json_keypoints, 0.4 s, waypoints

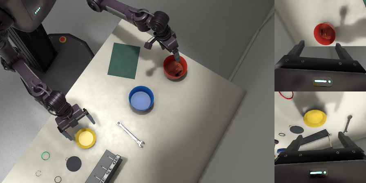R 488 -352 116, 53 -16 -83, 44 89 11, 110. L 678 132 183, 42 -5 -91, -81 42 -40, 96. Camera 756 -463 1458, -10 27 -96, 88 46 4
{"right": {"points": [423.3, -331.9, 215.1, 459.0, -409.7, 108.8, 516.0, -293.7, 122.6]}, "left": {"points": [627.4, 138.8, 292.1, 630.5, 156.6, 160.0, 725.1, 107.9, 206.8]}}

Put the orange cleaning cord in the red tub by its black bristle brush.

{"right": {"points": [423.1, -331.9, 215.1, 458.8, -409.7, 108.8, 515.8, -293.7, 122.5]}, "left": {"points": [627.4, 138.9, 292.1, 624.8, 159.6, 157.3, 730.4, 105.1, 209.3]}}
